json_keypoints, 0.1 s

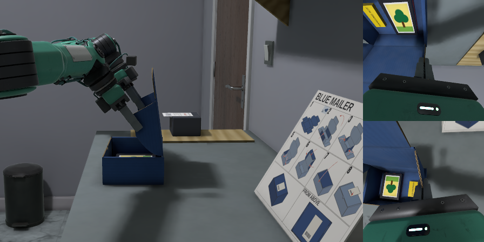R 616 -116 1020, 59 8 -80, 17 -98 3, 2. L 634 127 1037, 57 -14 -81, 27 96 3, 2. Base. Camera 595 -1290 1255, 11 98 -19, 99 -11 2
{"right": {"points": [545.2, -125.7, 1116.6, 614.6, -105.8, 1020.1, 618.3, -127.2, 1020.8]}, "left": {"points": [565.2, 143.6, 1134.4, 636.7, 137.7, 1037.6, 630.7, 116.8, 1036.9]}, "base": [0.0, 0.0, 0.000]}

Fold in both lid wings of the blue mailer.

{"right": {"points": [541.5, -105.9, 1114.1, 615.0, -96.6, 1019.2, 615.4, -116.6, 1019.6]}, "left": {"points": [559.0, 126.9, 1131.6, 631.1, 128.7, 1035.2, 628.6, 108.8, 1035.0]}, "base": [-0.1, 0.0, 0.000]}
